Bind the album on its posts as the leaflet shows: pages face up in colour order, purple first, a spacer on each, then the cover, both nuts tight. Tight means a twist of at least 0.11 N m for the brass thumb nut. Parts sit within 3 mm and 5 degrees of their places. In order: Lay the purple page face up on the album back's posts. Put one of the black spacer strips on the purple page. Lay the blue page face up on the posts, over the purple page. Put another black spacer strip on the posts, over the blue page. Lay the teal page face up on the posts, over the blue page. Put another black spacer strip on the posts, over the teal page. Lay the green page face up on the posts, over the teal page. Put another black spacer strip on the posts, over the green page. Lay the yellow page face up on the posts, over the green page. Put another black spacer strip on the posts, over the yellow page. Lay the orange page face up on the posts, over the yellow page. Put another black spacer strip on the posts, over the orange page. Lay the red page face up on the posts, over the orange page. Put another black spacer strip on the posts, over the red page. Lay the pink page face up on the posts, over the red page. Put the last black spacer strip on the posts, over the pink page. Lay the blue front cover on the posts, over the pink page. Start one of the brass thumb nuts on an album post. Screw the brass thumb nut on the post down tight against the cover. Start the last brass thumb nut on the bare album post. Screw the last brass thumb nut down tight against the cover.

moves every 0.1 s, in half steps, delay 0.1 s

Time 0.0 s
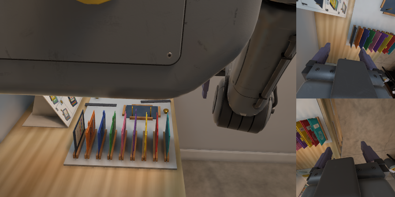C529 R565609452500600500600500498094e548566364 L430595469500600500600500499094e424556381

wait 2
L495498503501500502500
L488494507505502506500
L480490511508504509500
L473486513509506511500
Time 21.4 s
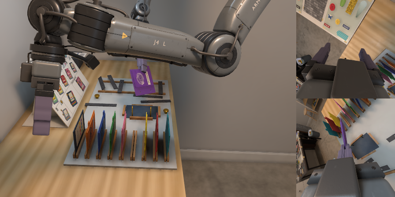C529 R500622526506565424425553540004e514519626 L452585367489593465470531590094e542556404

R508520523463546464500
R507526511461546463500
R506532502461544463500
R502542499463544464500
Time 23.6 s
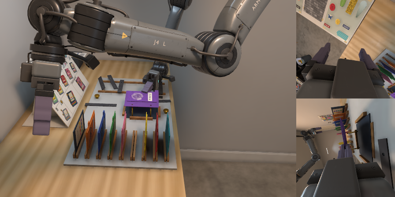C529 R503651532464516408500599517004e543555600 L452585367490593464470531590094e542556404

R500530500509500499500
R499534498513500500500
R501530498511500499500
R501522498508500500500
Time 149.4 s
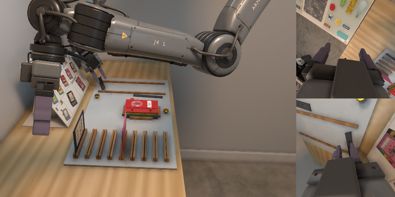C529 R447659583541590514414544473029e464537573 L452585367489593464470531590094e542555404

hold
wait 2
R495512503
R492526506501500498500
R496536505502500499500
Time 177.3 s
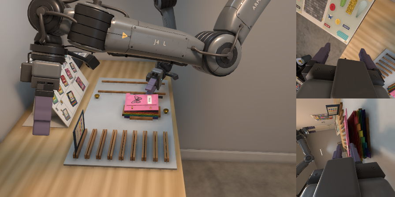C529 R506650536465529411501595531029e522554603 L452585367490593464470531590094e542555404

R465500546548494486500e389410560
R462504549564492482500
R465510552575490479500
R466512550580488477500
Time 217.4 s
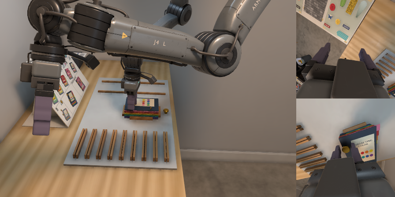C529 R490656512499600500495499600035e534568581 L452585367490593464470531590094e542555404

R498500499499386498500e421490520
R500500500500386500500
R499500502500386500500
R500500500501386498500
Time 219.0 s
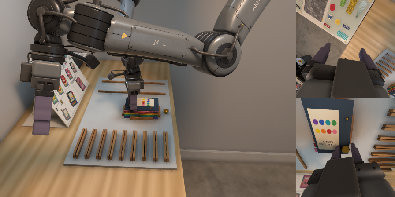C529 R490656512500600500532500405035e482551580 L452585367490593464470531590094e542555404

R500500500500384500500
R500498500500384500500
R501498498500386500500
R501500498501386498500
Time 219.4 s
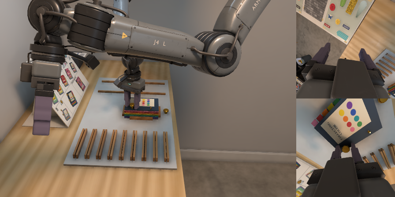C529 R490656512500600500597501475035e472545574 L452585367490593464470531590094e542555404

R500500500501384498500
R500500500500384500500
R500500500500384500500
R502500501500392500500
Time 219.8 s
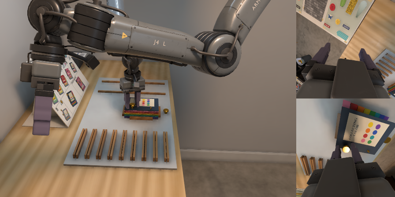C529 R490656512500600500581500559035e465540567 L452585367490593464470531590094e542555404

R500500500500434500500
R499500502501478498500
R500500500
hold
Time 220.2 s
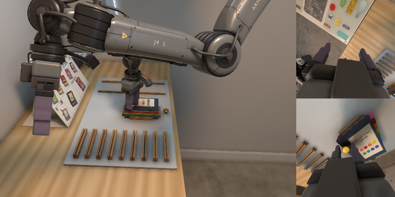C529 R490656512500600500551500586035e463538565 L452585367490593464470531590094e542555404

R501500498500502500485
R500500500
hold
hold
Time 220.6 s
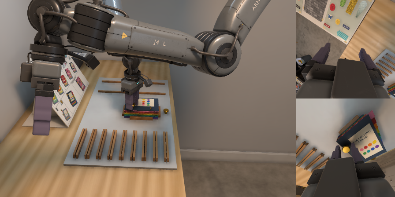C529 R490656512500600500551500586035e463538565 L452585367490593464470531590094e542555404

hold
hold
hold
hold
R500500500500500500492
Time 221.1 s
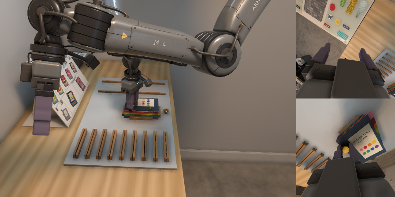C529 R490656512500600500552500586024e463538565 L452585367490593464470531590094e542555404

hold
R500500500500508500500
R501500498500548500504
R501500498500592500500
R501500498500612500500
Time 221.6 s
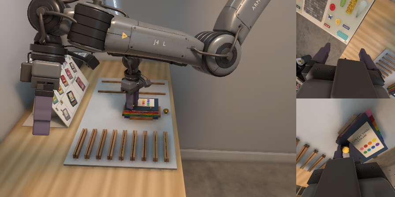C529 R490656512500600501564499577023e464539566 L452585367490593464470531590094e542555404

R501500498500616500500
R501500498500616500500
R501500498500614500500
R501500498500616500500
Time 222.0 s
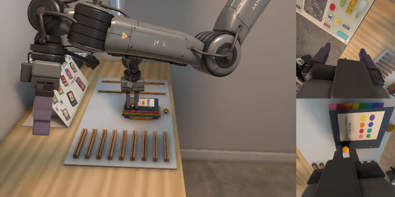C529 R490656512500600500600500501024e471544573 L452585367490593464470531590094e542555404

R501500498499616502500
R501500498500614500500
R501500498500614500500
R501500498500616500500
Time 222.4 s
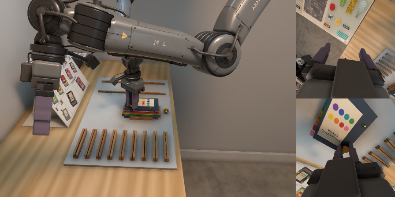C529 R490656512500600500564500424024e478549579 L452585367490593464470531590094e542555404

R501500498500616500500
R501500498500616500500
R501500498500616500500
R501500498500616500500
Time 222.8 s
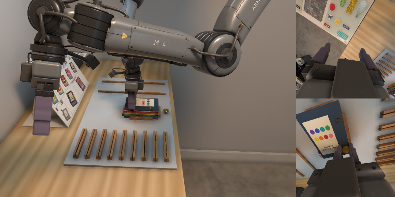C529 R490656512500600500482500402024e487554583 L452585367490593464470531590094e542555404

R501500498500616500500
R501500498500614500500
R501500498500614500500
R499500498500616500500
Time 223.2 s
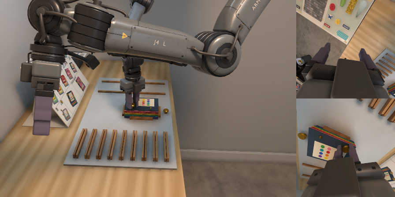C529 R490656512500600500408500461024e502560585 L452585367490593465470531590094e542555404

R499500498500616500500
R501500498500614500500
R501500498500616500500
R501500498500616500500
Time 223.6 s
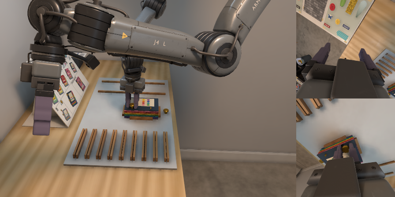C529 R490656512500600500407500537024e514564585 L452585367490593465470531590094e542555404

R501500498498614499500
R501500498498614499500
R501500498500616500500
R501500498500616500500e566506474
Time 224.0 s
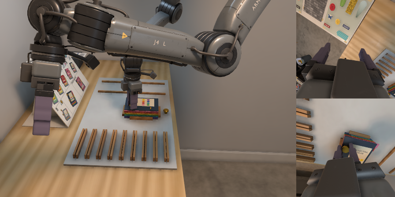C529 R490656512500600500469500595024e532568581 L452585367490593464470531590094e542555404

R501500498500616500500
R501500498500616500500
R501500498498614499500
R501502498498614499500
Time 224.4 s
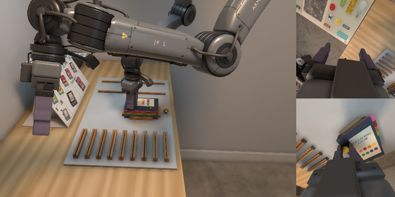C529 R490656512500600501563500577024e549569573 L452585367490593464470531590094e542555404

R501502498500614500500e538500466
R501502498500616500500
R501502498500616500500
R501502498500614500500e529500454
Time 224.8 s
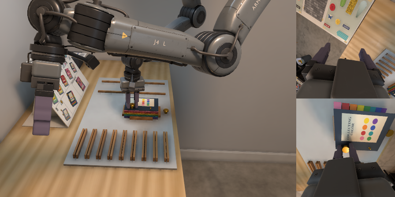C529 R490656512500600500600500500024e557569564 L452585367489593464470531590094e542555404

R501502498500614500500
R501502498500616500500
R501502498500608500500
R501502498500566500500e514496460
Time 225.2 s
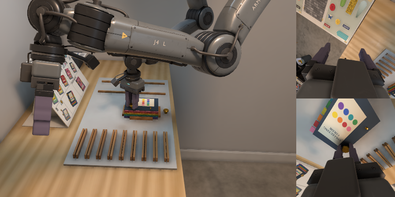C529 R490656512500600500572500431024e561569555 L452585367489593464470531590094e542555404

R501502498500522500500
hold
hold
R502500501500500500500
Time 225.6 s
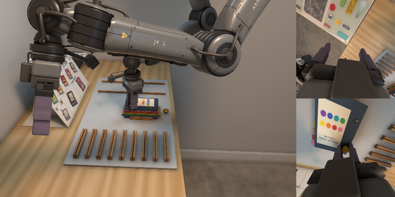C529 R490656512500600500548500412024e562568550 L452585367489593464470531590094e542555404

hold
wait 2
R500500500500500500500
L500498500
hold
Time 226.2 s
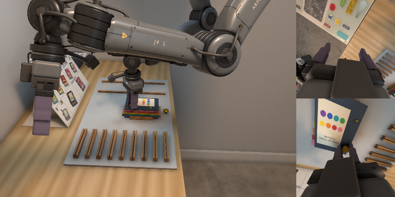C529 R491656513500600500547500412024e563568550 L452585367490593464470531590094e542555404

hold
hold
R500500500500500500511
hold
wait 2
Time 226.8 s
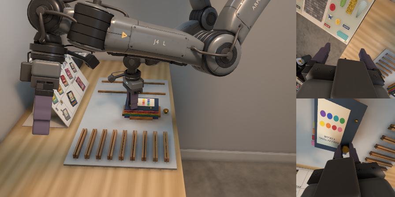C529 R491656513500600500547500412025e563568550 L452585367490593464470531590094e542555404

R500500500
hold
R501500498500470500500
R499500496499422502500
R497500497499392502500e477504562
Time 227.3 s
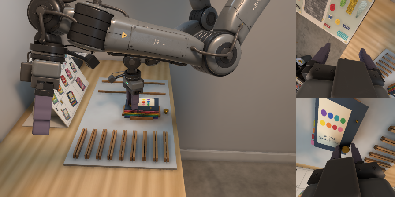C529 R491656512500600500561500421035e561568554 L452585367490593464470531590094e542555404

R498500499500384500500
R498500499500384500500
R500500500499384498500 L500500500
R500500500499384498500e469500541
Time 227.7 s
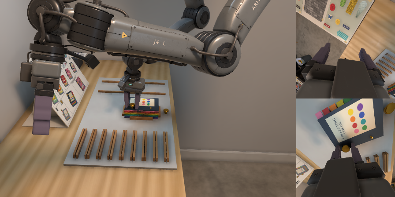C529 R490656512500600501600500497035e555569566 L452585367490593464470531590094e542555404

R500498500498386499500
R500500500500386500500
R501500498500386500500
R498500499498386499500
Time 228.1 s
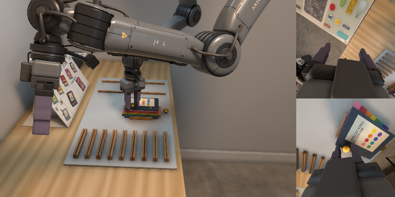C529 R491656512499600501566500575035e545569575 L452585367490593464470531590094e542555404

R500500500499386498500e444498527
R501500498501386498500
R498500499500386500500
R500500500500386500500
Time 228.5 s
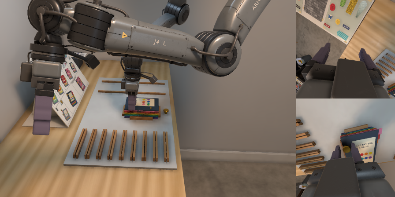C529 R490656512499600500495500600035e535568580 L452585367490593464470531590094e542555404

R500500500501386498500
R500500500501386498500
R501500498499386498500
R500500500500386500500
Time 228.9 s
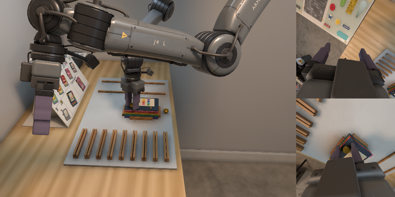C529 R491656512499600500414499550035e514564585 L452585367490593464470531590094e542555404

R500500500500386500500
R500500500501386498500
R500500500501386498500
R500500500500384500500
